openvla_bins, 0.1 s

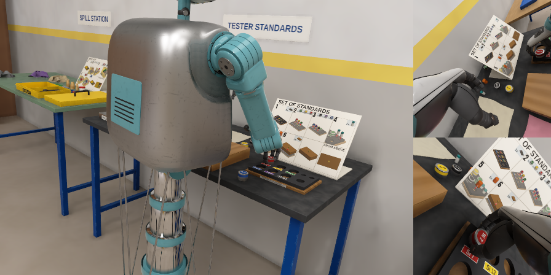R 281 97 1450, -8 95 30, 68 -17 71, 33, tips 15 20 124, 21 68 125, 4 68 125. L 89 -207 1628, -8 95 30, -97 -1 -23, 70, tips 15 -5 125, 21 -89 125, 4 -89 125. Base. Camera 548, 8 -95 -30

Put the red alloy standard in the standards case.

128 129 128 128 128 128 47 128 125 129 128 130 129 128 128 128 128 128 128 128 128 128 185 128 128 128 128 128 128 128 128 128 128 128 128
